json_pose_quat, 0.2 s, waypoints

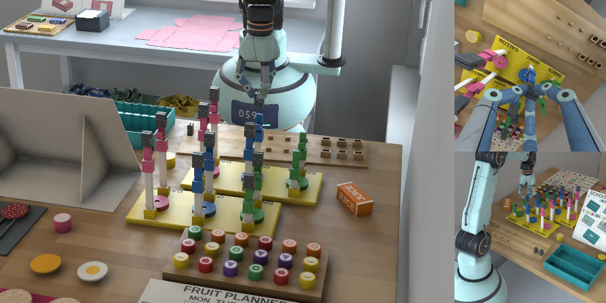R 480 79 222, -1 0 -100, 1 100 0, 13, tips 0 -13 145, 12 7 146, -14 8 146. Base. Camera 1990 338 862, -87 -19 -46, -22 98 1
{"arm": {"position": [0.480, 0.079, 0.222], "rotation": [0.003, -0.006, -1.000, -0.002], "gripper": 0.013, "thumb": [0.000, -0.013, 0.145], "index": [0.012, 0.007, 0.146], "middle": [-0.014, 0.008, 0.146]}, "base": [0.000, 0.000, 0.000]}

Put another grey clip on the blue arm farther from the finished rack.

{"arm": {"position": [0.480, 0.080, 0.216], "rotation": [-0.001, -0.006, -1.000, 0.003], "gripper": 0.000, "thumb": [0.000, -0.005, 0.141], "index": [0.000, 0.002, 0.140], "middle": [-0.003, 0.002, 0.140]}}
